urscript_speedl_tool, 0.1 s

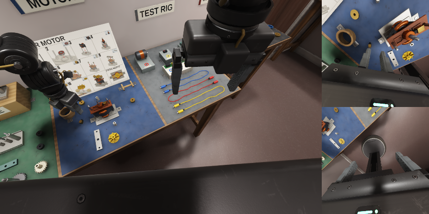R 90 218 186, 0 100 0, 100 0 7, 110. L -368 515 302, 0 100 -1, 94 0 -34, 27. Base. Camera 622, 0 85 53, 100 0 0

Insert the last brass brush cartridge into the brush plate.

speedl(in_tool([0.000, 0.000, 0.000, 0.00, 0.00, 0.00]), a=5) # right
rq_move(0) # right
speedl(in_tool([-0.045, -0.052, 0.138, -0.01, 0.02, -0.56]), a=5) # left
rq_move(192) # left
set_base([0.000, 0.000, 0.00])
